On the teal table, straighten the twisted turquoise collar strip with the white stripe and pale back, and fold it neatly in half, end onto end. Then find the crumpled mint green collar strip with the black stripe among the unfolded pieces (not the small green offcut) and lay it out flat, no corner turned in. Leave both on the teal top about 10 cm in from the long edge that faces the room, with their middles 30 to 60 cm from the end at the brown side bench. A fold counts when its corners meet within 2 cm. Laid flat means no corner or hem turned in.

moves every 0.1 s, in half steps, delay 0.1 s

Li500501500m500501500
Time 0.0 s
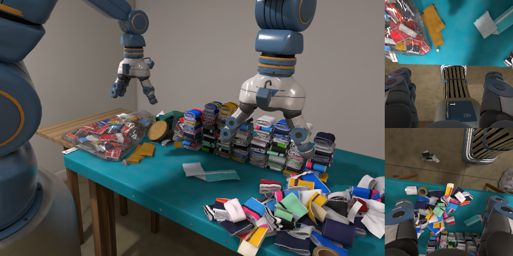C519 R539545365500600500412500548115t500428616i515570617m485570617e489447323 L460551465500600500588500452115t500572616i515429617m485429617e407467417

R499506513t500505500i500494500m500494500 L486504502499500497500t500495500i500506500m500506500
R497516531503500499500t500511500i500488500m500488500 L466514507496502494500t500488500i500512500m500512500
R494530557506500496500t500511500i500489500m500489500 L441526515492504488500t500488500i500511500m500511500
R494542578509500495500t500510499i500490499m500490499 L417534520490504483500t500490499i500511499m500511499
R492548591510498493500t500510499i500490499m500490499 L405540521488504482500t500490499i500511499m500511499
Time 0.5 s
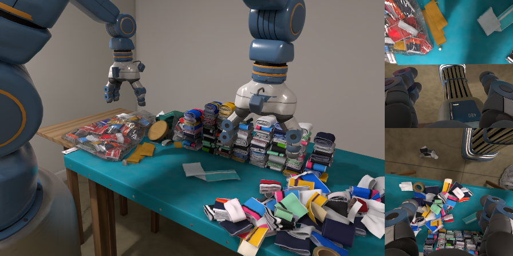C519 R538550374502600503412500548098t500439617i515559618m485559618e492449327 L450556467507600496586492450097t500561616i515441618m485441618e400465420

R493550593511500494500t500511500i500489500m500489500 L402540522488504482500t500489500i500511500m500511500
R493550593511500496500t500511500i500488500m500488500 L402540522489504480500t500488500i500512500m500512500
R493548593510500493500t500512500i500488500m500488500 L402540522487504479500t500488500i500512500m500512500
R494548592510500493500t500511500i500488500m500488500 L402540522487504481500t500488500i500512500m500512500
R494550592511500494500t500511500i500488500m500488500 L404540523488504482500t500488500i500512500m500512500
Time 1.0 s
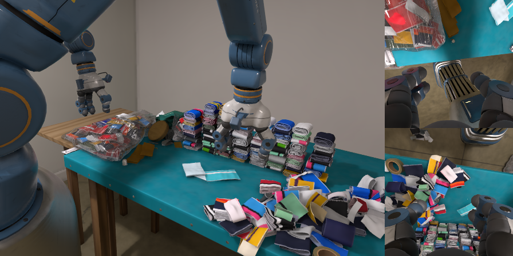C519 R536564400507599512412500548067t500454616i515544618m485544618e499458344 L423567474525596484581470449066t500545616i515457617m485457617e377468430

R494550592511498494500t500504500i500498500m500498500 L418536518489504484500t500498500i500502500m500502500
R494548592511498494500t500507499i500495499m500495499 L437526514492502488500t500491498i500507499m500507499
R494548592511500494500t500503500i500497500m500497500 L464516508497502492500t500495500i500504500m500504500
R494550592511500496500t500503499i500497499m500497499 L486506502t500493499i500505499m500505499
R495550590509500495500t500510497i500492498m500492498 Lt500488496i500511497m500511497
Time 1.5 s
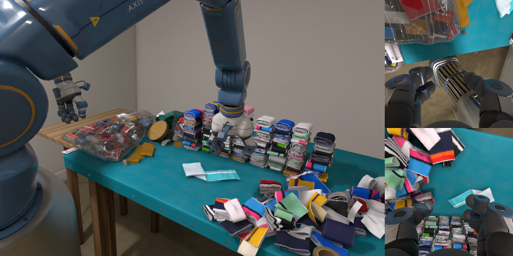C519 R534578426511597521412500547050t500463616i515536617m485536617e501471362 L406575478535591477575458449046t500535616i515466617m485466617e362476435

R494550592510500493500t500503500i500498500m500498500 Lt500498500i500502500m500502500
R494548592511500494500t500504500i500497500m500497500 Lt500503501i500499501m500499501
R494548592511500494500t500508498i500493499m500493499
R494548592511500494500t500498501i500500501m500500501
R494548592511498494500
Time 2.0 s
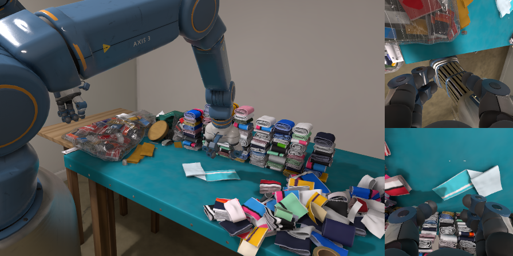C519 R533592452516594530412500547036t500471614i515530616m485530616e499490380 L406575478535591477575458449042t500533616i515469617m485469617e362476435

R495542579509500495500 Li500499500m500499500
R497532560506500496500i500502500m500502500
R498518534505500498500t500499500
R500506511
R502498501501500498500
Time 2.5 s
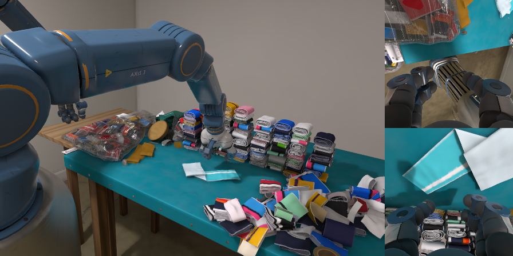C519 R531602469518592536412499547043t500466616i515532617m485532617e494511389 L406575478535591477575458449044t500534616i515468617m485468617e362476435

hold
hold
R501504498
R503512499
R503522497
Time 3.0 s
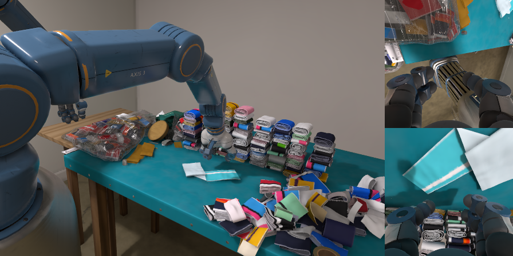C519 R532602469519591536411500547044t500466616i515532617m485532617e494511389 L406575478535591477575458449044t500534616i515468617m485468617e362476435

R505530498
R505530498
R503524497
R503512497
hold
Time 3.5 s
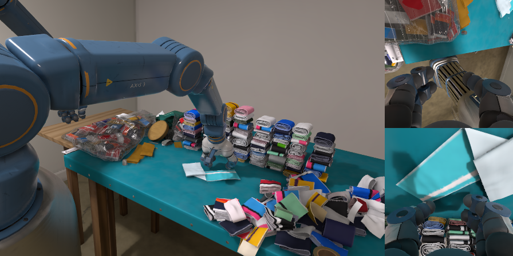C519 R533609468519591536411500546044t500466616i515532617m485532617e495518390 L406575478535591477575458449044t500534616i515468617m485468617e362476435

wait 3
R500500500
R500502500
R498504499
R498504499
R500504500
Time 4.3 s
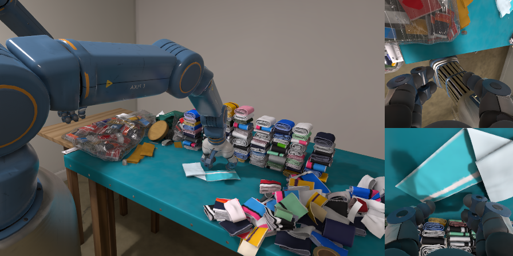C519 R533610468519591536411500547044t500466616i515532617m485532617e495519390 L406575478535591477575458449044t500534616i515468617m485468617e362476435

R501504498
hold
hold
R500502500
hold
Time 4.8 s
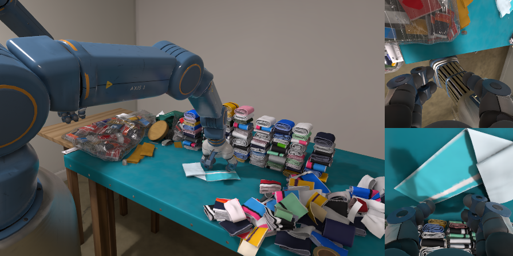C519 R533611468519591536411500547044t500466616i515532617m485532617e495520390 L406575478535591477575458449044t500534616i515468617m485468617e362476435

hold
hold
R497500497
R495502491i500501501
R490502487i501501501
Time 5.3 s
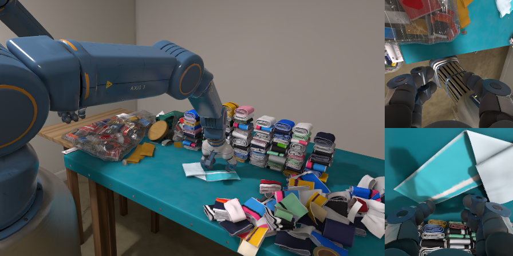C519 R533611468519591536412500547043t500466616i514532617m485532617e495520390 L406575478535591477575458449044t500534616i515468617m485468617e362476435

R486502483
R476502474
R464504462i503502501
R457504454i504502501
R454504451
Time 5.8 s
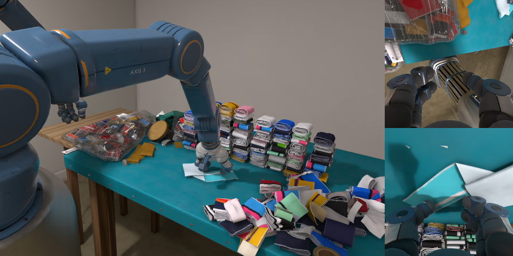C519 R527611461519591536412500547043t500466616i512532617m485532617e494510389 L406575478535591477575458449044t500534616i515468617m485468617e362476435

R454504451
R454504451i505503501
R460504458i506503501
R469504466
R481506478i507503500
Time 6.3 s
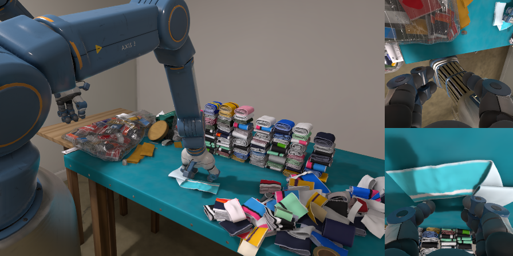C519 R515611449519591536412500547043t500466616i513532617m485532617e487497391 L405575478535591477575458449044t500534616i515468617m485468617e362476435

R491506490
Ri508503501
hold
R500500500500500500500t500499500i508504501m500501500
R501494498t500497500i508507501m500503500
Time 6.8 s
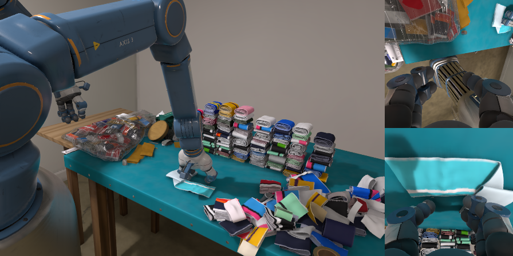C519 R514611447519591537412499547044t500466616i514532617m485532617e485496392 L405575478535591477575458449044t500534616i515468617m485468617e362476435

R501488498498498499500i507508500
R503478497496498500500
R507470490489498504500i497501500
R512480479481498509500i494498500
R516496470472496514500i494497500
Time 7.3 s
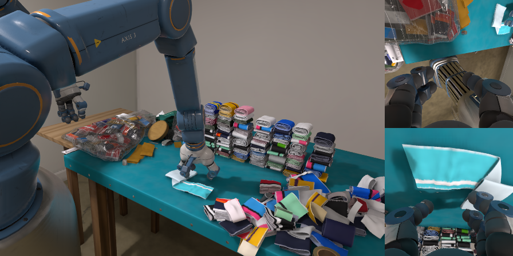C519 R515606445516594531411500546051t500463616i520539618m485535617e488492389 L405575478535591477575458449044t500534616i515468617m485468617e362476435

R514506464468494517500
R512508464469494517500
R510508467471496516500
R509506475477498512500i500499500
R504504486486498507500
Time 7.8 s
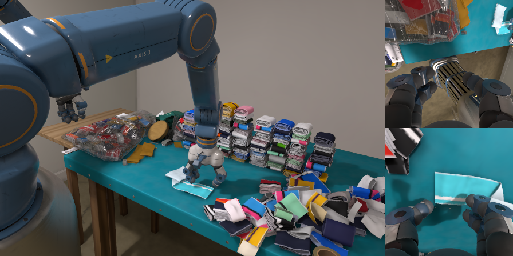C519 R519608436501600504409499542050t500463616i515536618m485535617e499498383 L406575478535591477575458449044t500534616i515468617m485468617e362476435

R501502494
R499500497
hold
hold
R498502499500502500500
R497506497500504500500
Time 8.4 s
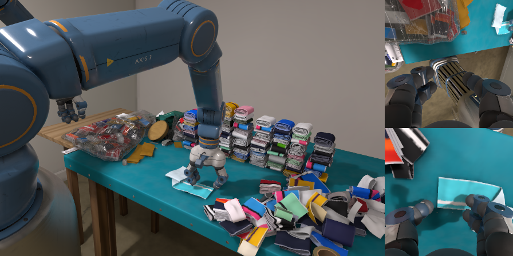C519 R519608435499600500409499541050t500463616i515536617m485535617e500500383 L406575478535591477575458449044t500534616i515468617m485468617e362476435

R494510495500506500500
R491514491502506501500
R491514491502506501500
R494512493501506498500
R495508496
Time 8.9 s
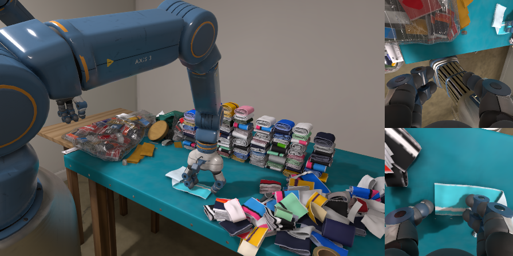C519 R517612434499600501411499546050t500463616i515536617m485535617e499501383 L406575478535591477575458449044t500534616i515468617m485468617e362476435

hold
hold
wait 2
R500504500
hold
R499504497
